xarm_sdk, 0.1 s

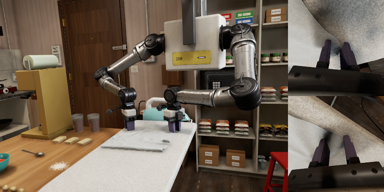R 311 -275 893, 0 0 -100, -65 -76 1, 33. L 267 -38 893, 0 -1 -100, -86 51 0, 23. Base. Camera 1243 346 1248, -86 -48 -17, -48 88 -6
right.set_servo_cartesian([311.0, -274.7, 892.8, 179.7, 0.0, -40.5])
right.set_gripper_position(295)
left.set_servo_cartesian([266.5, -38.0, 892.8, -179.8, -0.4, -120.5])
left.set_gripper_position(209)
base.move(0.0, 0.0, 0.0)

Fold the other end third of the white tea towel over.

right.set_servo_cartesian([314.4, -270.1, 890.8, 179.7, -0.1, -40.5])
right.set_gripper_position(230)
left.set_servo_cartesian([270.4, -39.6, 890.8, -179.8, -0.4, -120.5])
left.set_gripper_position(127)
base.move(0.0, 0.1, 0.0)
